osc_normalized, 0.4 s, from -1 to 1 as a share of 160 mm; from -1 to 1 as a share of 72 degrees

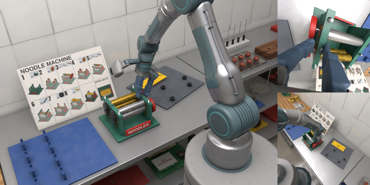R 522 -31 131, 6 22 -97, 21 95 22, 27. Base. Camera -325 705 928, 62 -54 -57, -68 -73 -5

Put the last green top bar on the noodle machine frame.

[-0.012, -0.023, 0.185, -0.007, -0.001, 0.020, 0.19, 0.000, 0.000, 0.000]
